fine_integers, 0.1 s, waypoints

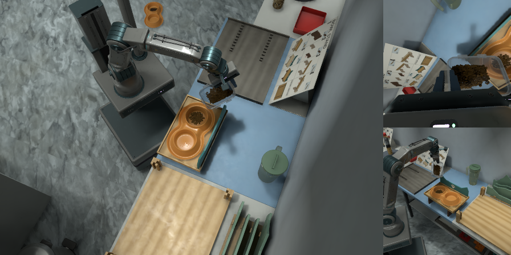R 524 306 307, 23 35 -91, -23 -89 -40, 12. Base. Camera 1022 -195 1502, -34 20 -92, 57 82 -4
52442,30553,30689,-27181,3797,-2574,1192,0,0,0

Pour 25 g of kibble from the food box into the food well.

49290,27356,27085,-26219,5203,-1740,0,5,2,7
